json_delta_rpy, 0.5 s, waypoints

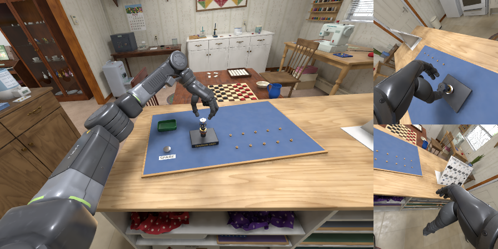R 428 -264 300, 0 0 -100, 100 0 0, 96, tips 15 -12 123, 21 106 124, 4 106 125, -13 107 122, -28 104 102. L 621 282 153, 0 0 -100, -21 98 0, 37, tips 15 -21 124, 24 -73 125, 7 -73 125, -10 -40 66, -21 -39 60. Base. Head 31 29. Camera 161 53 491, 66 46 -60, 52 -85 -8

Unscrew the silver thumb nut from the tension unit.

{"right": {"position": {"x": 0.0, "y": -0.1, "z": -0.1}}, "left": {"position": {"x": 1.2, "y": 4.8, "z": -18.6}, "rotation": {"roll": 0.2, "pitch": 0.0, "yaw": 0.2}, "grip": 0.35, "thumb": {"thumb_x": 1.0, "thumb_y": -3.0, "thumb_z": 0.0}, "index": {"index_x": 0.0, "index_y": 0.9, "index_z": 0.0}, "middle": {"middle_x": 0.0, "middle_y": 2.0, "middle_z": 0.0}, "ring": {"ring_x": 0.0, "ring_y": 0.0, "ring_z": 0.1}, "little": {"little_x": 0.3, "little_y": 0.0, "little_z": 0.1}}, "base": {"forward": -0.3, "left": 0.1, "turn_left": 0.0}}
